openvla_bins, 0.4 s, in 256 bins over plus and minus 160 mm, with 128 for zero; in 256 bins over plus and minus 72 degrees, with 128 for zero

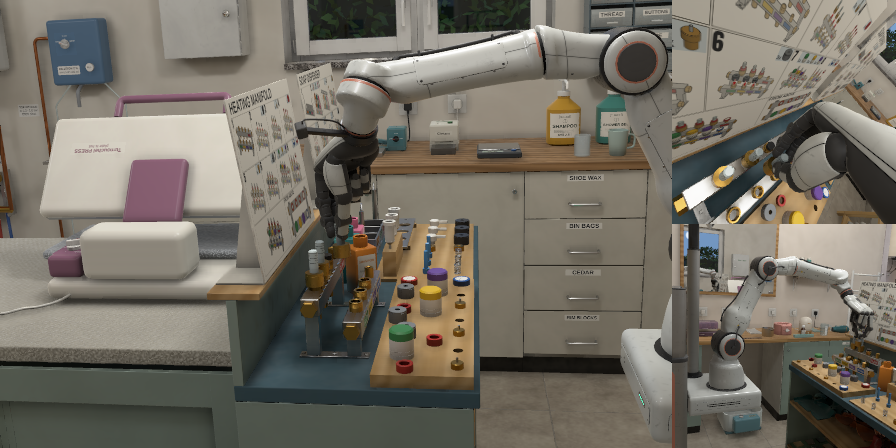R 7 7 1464, 8 97 24, -33 -20 92, 5, tips 22 53 176, 34 79 178, 9 79 178, -14 61 79, -31 60 72. Base. Camera 1435, -5 -97 -25

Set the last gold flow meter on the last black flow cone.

108 119 157 127 108 123 0 127 126 129 128 128 128 128 128 128 128 128 128 128 128 128 128 128 128
